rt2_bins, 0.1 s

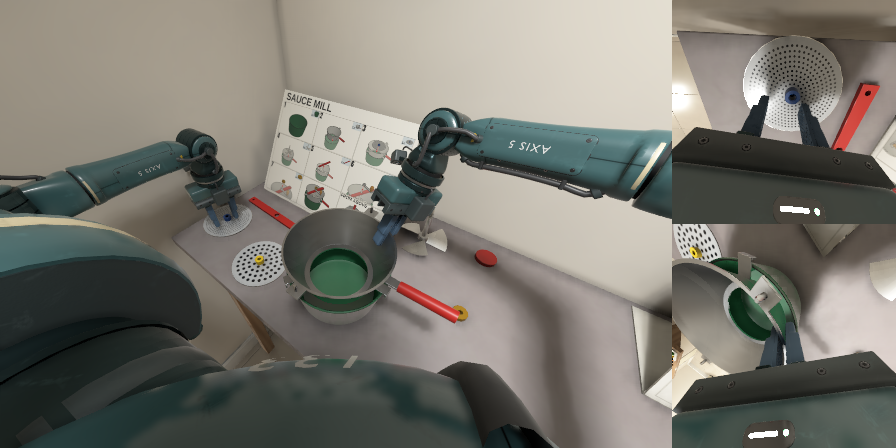R 420 105 130, -30 23 -93, 72 -58 -37, 7. L 385 530 25, -2 2 -100, 94 -34 -3, 42. Base. Camera 101 38 478, 63 33 -70, 47 -88 0

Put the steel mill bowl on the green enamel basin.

0 128 128 128 128 128 128 198 131 131 128 129 126 139 158 128 128 128
